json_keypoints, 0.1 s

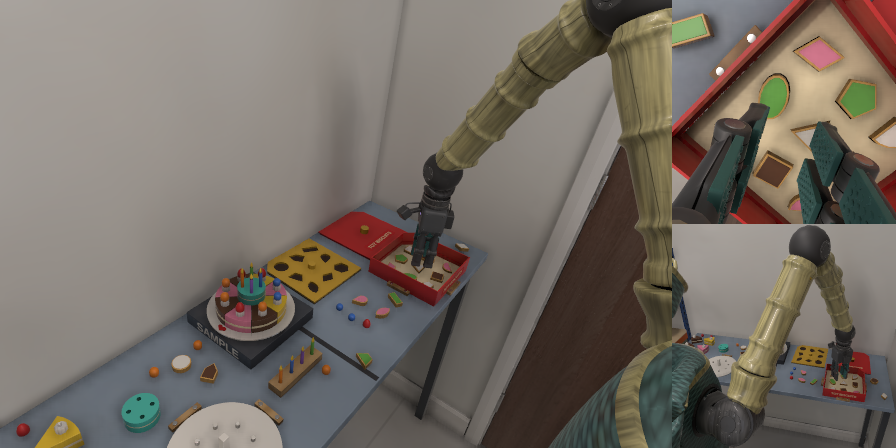R 600 -477 75, 0 -1 -100, 55 -84 0, 34. Base. Camera 225 387 714, 51 -67 -53, -75 -65 10
{"arm": {"points": [600.4, -476.6, 195.2, 585.1, -454.6, 75.2, 615.0, -499.9, 75.3]}, "base": [0.0, 0.0, 0.000]}

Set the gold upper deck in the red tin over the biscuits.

{"arm": {"points": [641.7, -442.2, 194.7, 622.4, -423.6, 74.6, 661.5, -461.1, 74.7]}}
